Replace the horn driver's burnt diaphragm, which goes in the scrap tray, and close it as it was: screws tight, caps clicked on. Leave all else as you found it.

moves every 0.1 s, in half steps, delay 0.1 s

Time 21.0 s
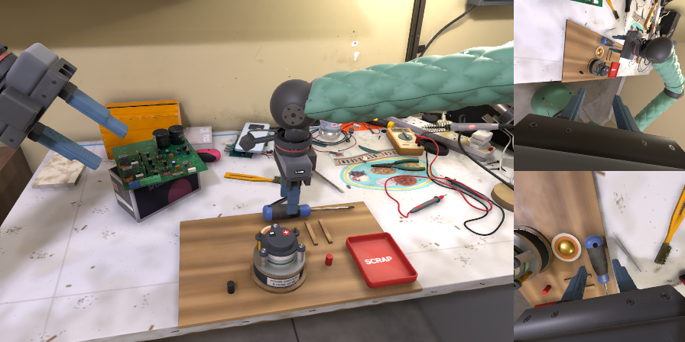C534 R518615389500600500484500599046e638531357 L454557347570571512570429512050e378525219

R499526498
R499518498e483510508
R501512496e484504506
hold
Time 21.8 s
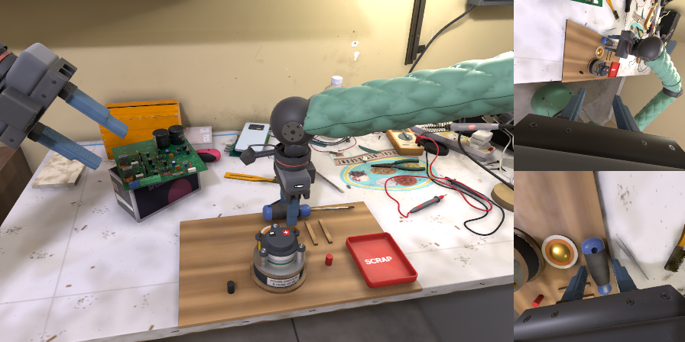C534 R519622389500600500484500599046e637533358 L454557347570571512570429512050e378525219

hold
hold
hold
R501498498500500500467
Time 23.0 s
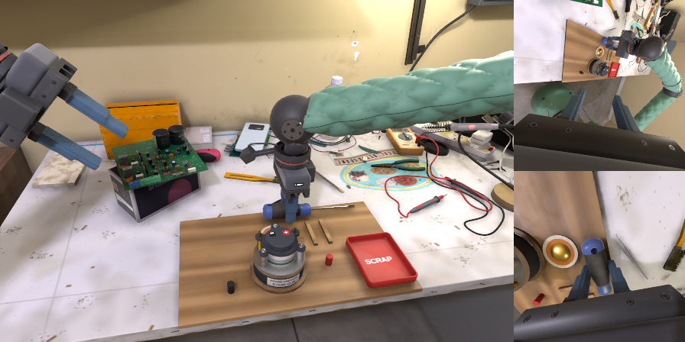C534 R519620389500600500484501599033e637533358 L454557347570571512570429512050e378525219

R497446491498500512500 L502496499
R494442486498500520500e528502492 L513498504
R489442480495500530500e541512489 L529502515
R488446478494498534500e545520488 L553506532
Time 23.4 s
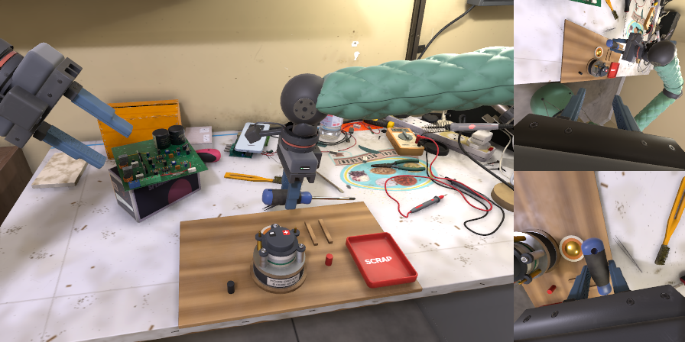C534 R517610387488599498484500599033e643532356 L457557348570571512570429512050e379525220

R489446480494500536500e545524488 L573508549
R489446480494500536500e543526488 L584510554
R488442478494500536500e546528486 L590510556
R488440476493500538500e539528487 L592510556
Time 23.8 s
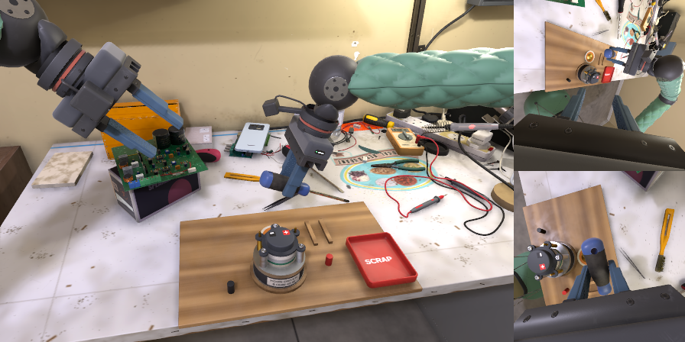C534 R515599383463593493484500599033e655535352 L472559359570571511570429512050e386523233

R488440476494498536500 L590508556
R489444480495500532500 L586514548
R489450482495500530500 L579520544
R492466485498500522500 L564528530e544514557
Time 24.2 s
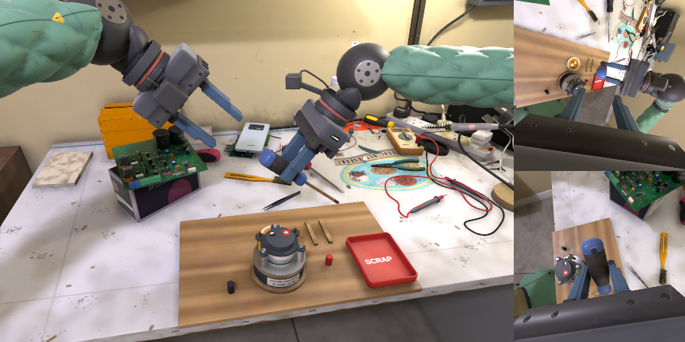C534 R512587379441580489483501599033e665540348 L492563372570571511570429512050e397523249

R497478491498500514500 L554534516
R498486493 L536526505
L523520501
L509508498
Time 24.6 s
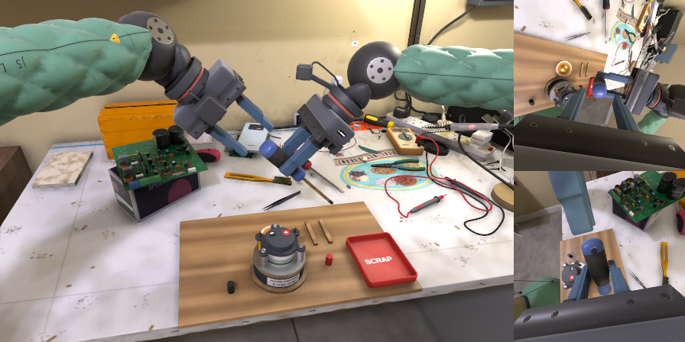C534 R512583378434574488483501599033e669543347 L503569376570571512570429512050e403525257

hold
hold
hold
L505504497
L513512500
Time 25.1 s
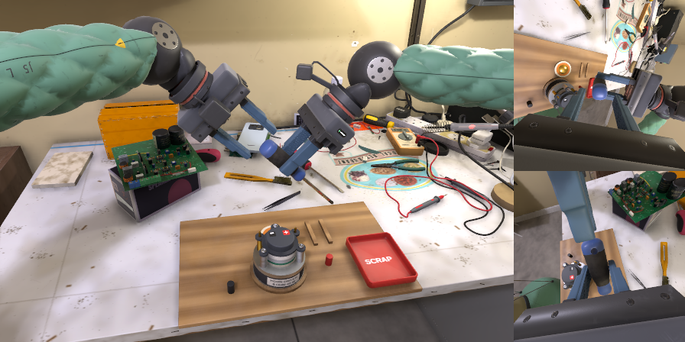C534 R512583378434574488483501599033e669543347 L504570376570571512570429512050e404525258

L521520500
L525522501
L525520501
L521518500
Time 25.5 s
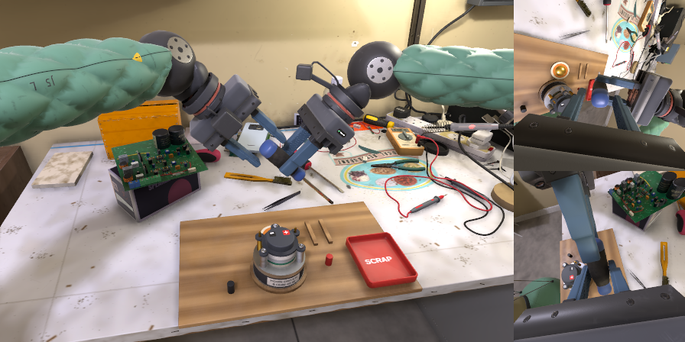C534 R512583378434574488483501599033e669543347 L508576377570571512570429512050e405527261

L517518499
L518518501
L520518502
L523518501
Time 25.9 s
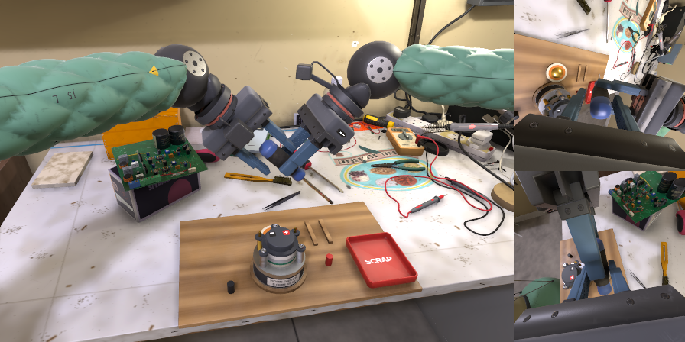C534 R512583378434574488483501599033e669543347 L512580378570571512570429512050e407529263

L517514499
L511508499
L505502497
hold
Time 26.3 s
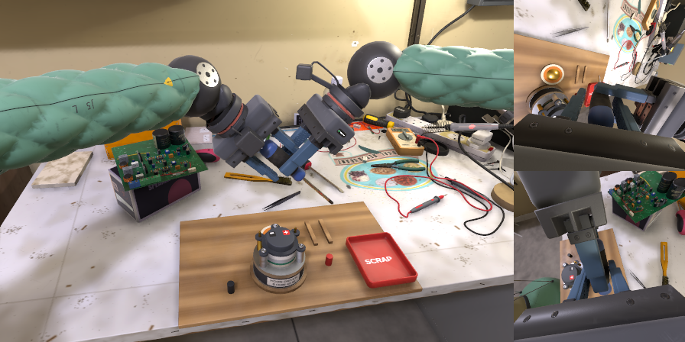C534 R512583378434574488483501599033e669543347 L516584378570571512570429512050e409530265

hold
L501496498500500500460
L501496498500500500460
L499496498502500501460
L499496498502500501462
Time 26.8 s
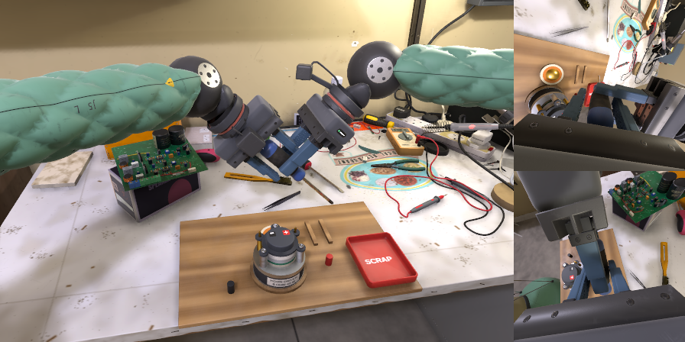C534 R512583378434574488483501599033e669543347 L516584378570571512570429513038e409530266

hold
L499498498500500500500
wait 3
R499496496500500500517
hold
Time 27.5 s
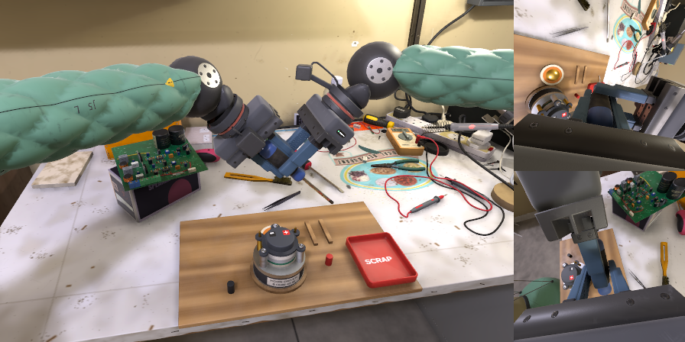C534 R512583378434574488483501599033e669543347 L516584378570571512570429512029e409530266

hold
R501496498
hold
hold
hold
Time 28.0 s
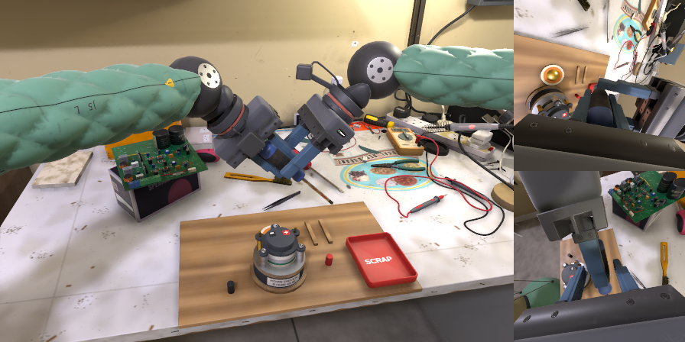C534 R512583378434574488483501599050e669543347 L516584378569571512570430512029e409530266

R507488498
R519474499
R537454503
R551442505498502499510e528498481 L499492496502500501500
R554450499493510496500e529494479 L497480491506508508500
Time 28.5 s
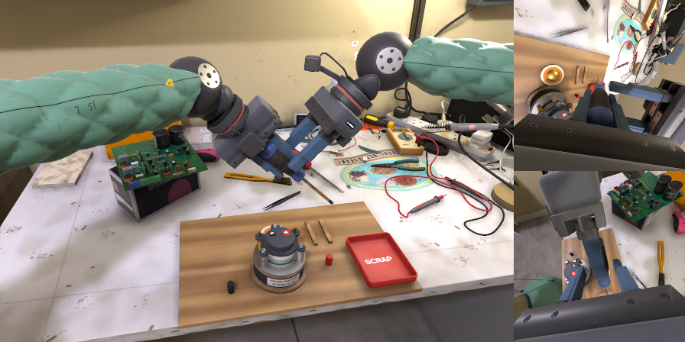C534 R516578378434574488483501599050e673543345 L516584378570571512570429512029e409530266

R550466494486518492500e524494482 L492466485511516518500
R545488488476528489500 L490448478519526527500
R538508484471536485500 L487438473523536534500e531438501
R535516481469540485500 L487438473525544537500e536440505
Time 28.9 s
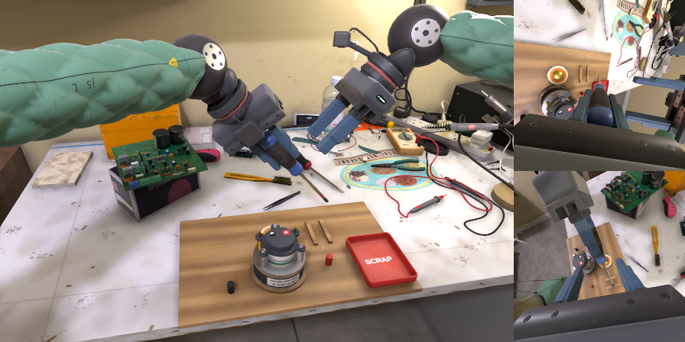C534 R528571378436576489497512599060e680542339 L515577376562578511579438498029e411523264

R533518481469542485500 L488444476525552537500e535456508
R533520481471542485500 L490458478528564533500e528482512
R533518481472544483500 L493470481531578528500e520500516
R535518481472544483500 L495484482532590524500e515516521
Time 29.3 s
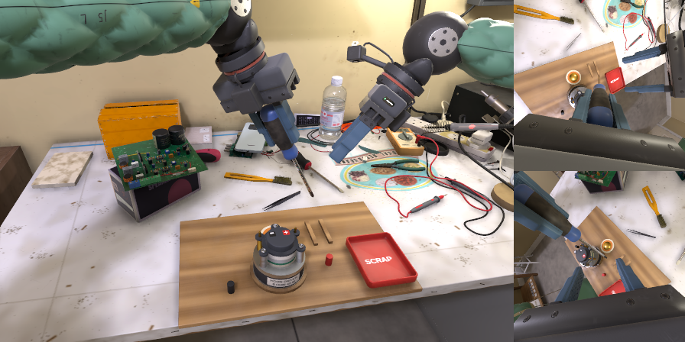C534 R536576374442581490530533589060e685542336 L512566371542591507582466454029e416510263

R533518481473544486500 L494490484533598522500e510526522
R535518479473546486500 L494496486533604522500e510532524
R535518479475546484500 L496496486529606521500e512532524
R535516479475546484500 L496496486525606520500e513528525
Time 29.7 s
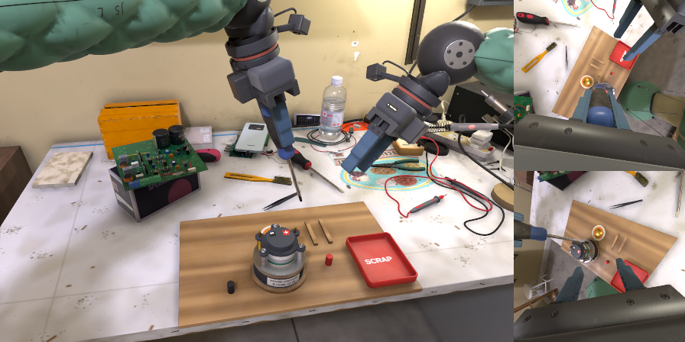C534 R543581371449585491562544565060e690543332 L511564368529596505532495405029e417513265

R535516481477546487500 L496498486522608519500e513528525
R530516482479542487500 L496498486518608518500e515526525
R526512483483538489500 L498498487516608517500e516524524
R520508487486528490500 L496498486513612519500e518524524
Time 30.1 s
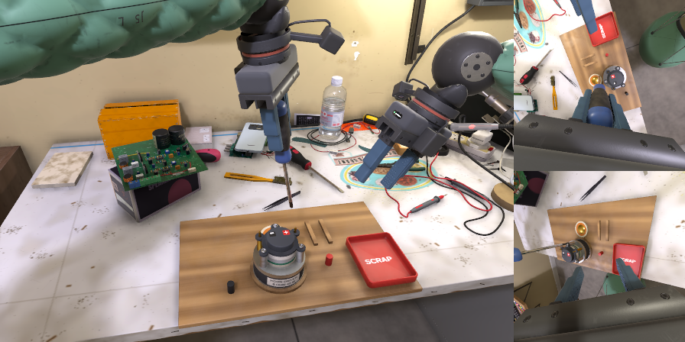C534 R551585367455589492584545532060e694545329 L511564365517599503452510413029e418517268

R513504491492516493500 L496500486509608517500e518524524
R504500495497508497500 L498500487506602516500e518520522
R501498496500502500500 L497502489502592515500e520518523
L498506491499562510500e517518520
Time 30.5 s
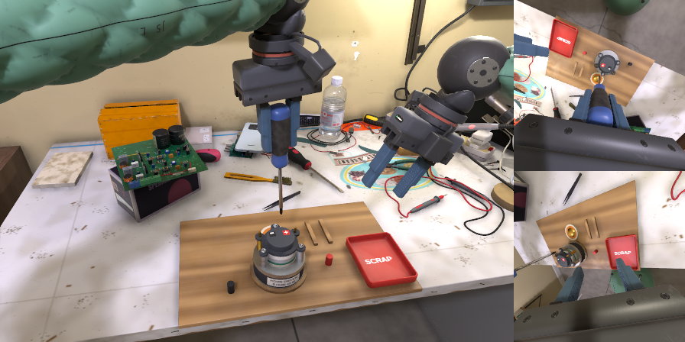C534 R554587366459591493589542515060e695545327 L510565363505600501403505477029e420520271

L500512494500536506500e512518516
L499512496e507514511
L499506496500504500500
L499500498
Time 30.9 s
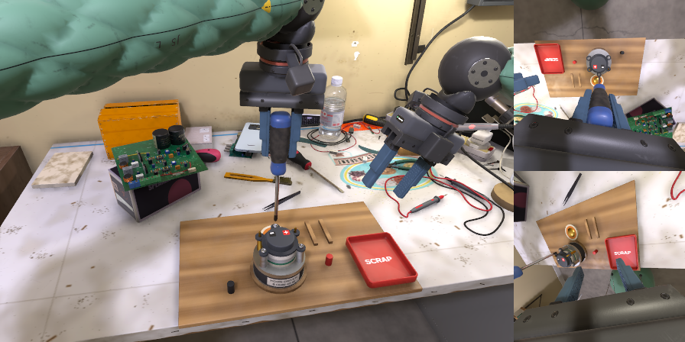C534 R554587366458591493589542515060e696546327 L510568362500600500400500509029e421522272

L501498498
hold
hold
hold
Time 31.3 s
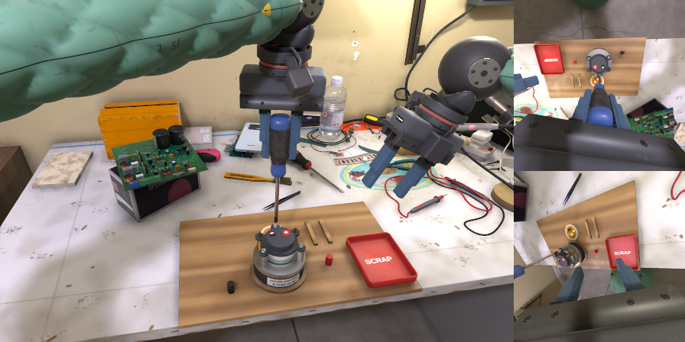C534 R554587366458591493589542515060e696546327 L510568362500600500400500509029e421523272

L499502496
L499508496
L499510498
L501508498500492500500
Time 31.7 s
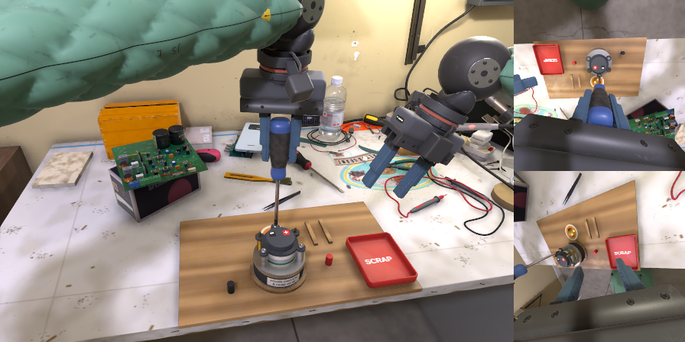C534 R554587366458591493589542515060e696546327 L510570362500600500400500509029e421523272

L501504496500452500500
L499500496500410500500
L499500496501392498500e511478499
L499500496501390498500
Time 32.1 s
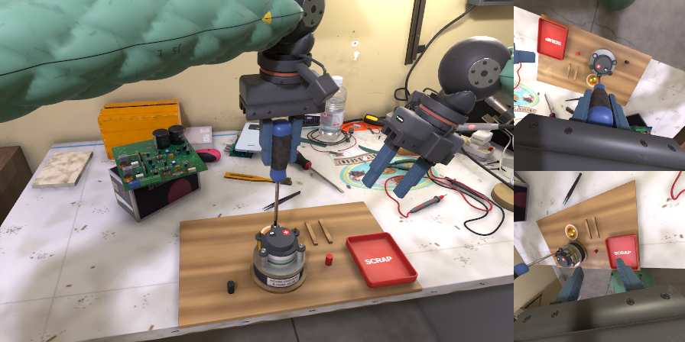C534 R554587366458591493589542515060e696546327 L510571362500600500407500464029e421521272

L499500496500388500500
L501500498498390499500e519474499
L501500498498386499500
L501500496500386500500
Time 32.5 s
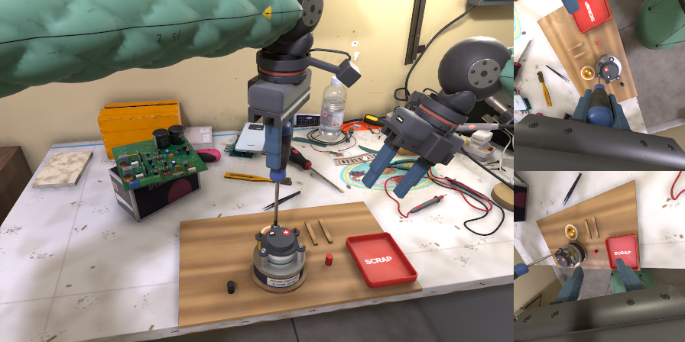C534 R554587366458591493589542515060e696546327 L510571362500600500464500407029e423514270

L501500496500386500500e521468498
L499500496500388500500
L499500496500386500500
L499500496500388500500e530464498
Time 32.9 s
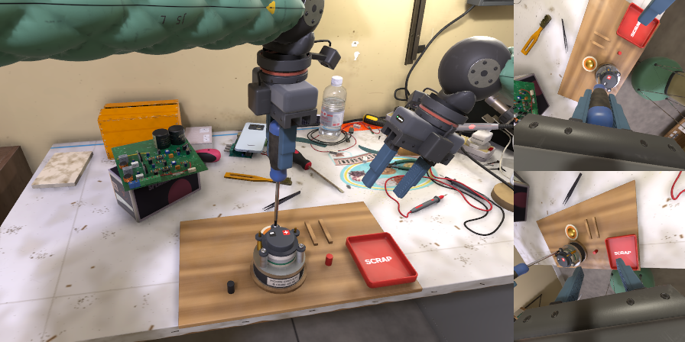C534 R554587366458591493589542515060e696546327 L510570362500600500548500412029e426505267

L501500498500386500500
L501500498498384501500
L501500498498384501500e540460499
L499500496500384500500
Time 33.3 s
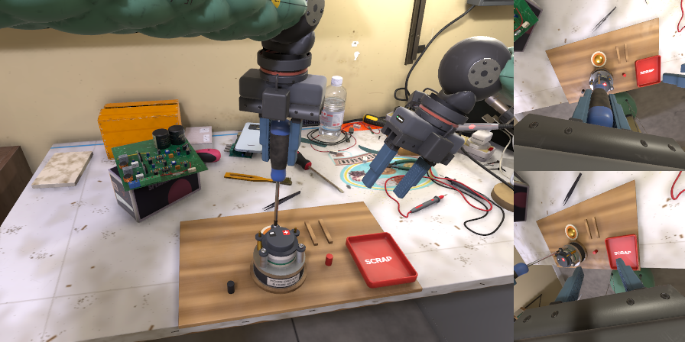C534 R554587366458591493589542515060e696546327 L510570362500600500598500480029e431495264

L499500496500384500500
L499500496498380499500e553460497
L501500496498380501500
L501500496499380502500
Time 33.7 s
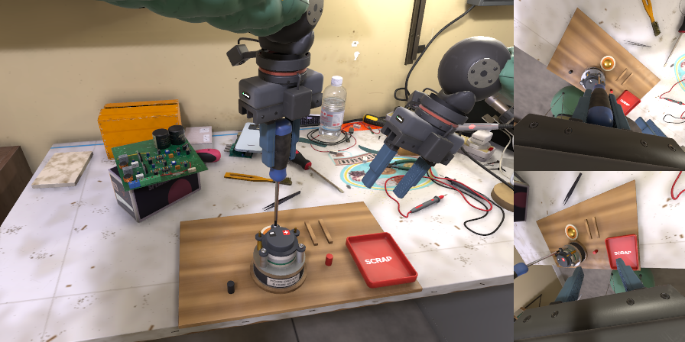C534 R554587366458591493589542515060e696546327 L510570362501600500576499565029e440483261

L499500496500386500500
L499500496500384500500e565462498
L499500498498404499500
L499500498498450501500
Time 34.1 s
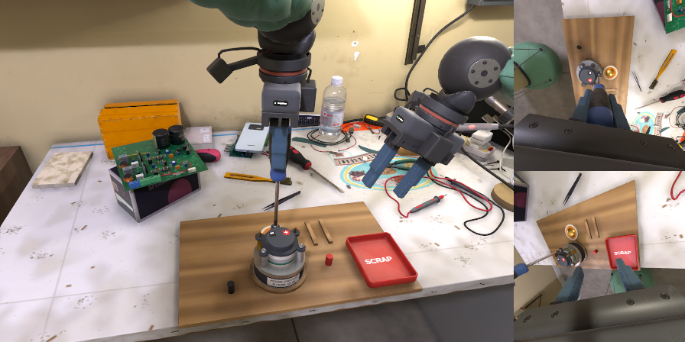C534 R554587366458591493589542515060e695546327 L510570362500600501501499600029e452472257

R499498498
L497500495500500500500
hold
hold
